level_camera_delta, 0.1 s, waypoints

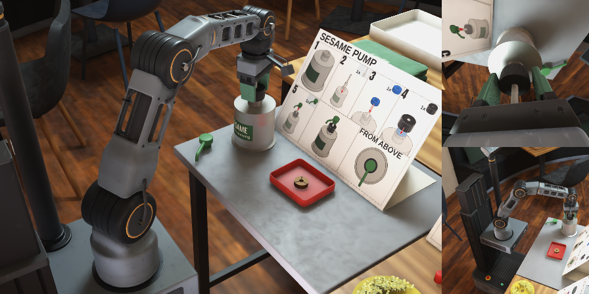R 81 725 1214, 1 100 1, -54 1 -84, 58. Base. Camera 885, -1 60 80, 100 1 0

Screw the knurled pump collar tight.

R500500500500502500460 B500500500
